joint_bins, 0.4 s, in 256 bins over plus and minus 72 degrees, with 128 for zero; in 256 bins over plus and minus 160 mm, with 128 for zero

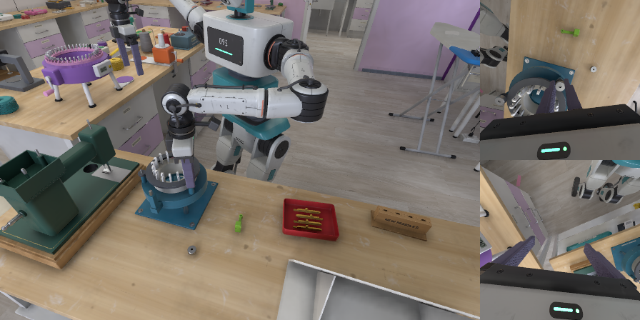R joints -16 126 25 114 -56 81 -146, 374 -332 303, 0 0 -100, 0 100 0, 128. L joints 90 49 -90 94 90 -91 10, 494 267 161, 0 1 -100, 56 83 0, 22. Torso joints 375. Base. Camera 744 759 685, -52 -57 -64, -75 66 2

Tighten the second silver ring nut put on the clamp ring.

128 128 128 128 128 128 128 255 128 128 129 128 128 127 48 0 128 128 128 128
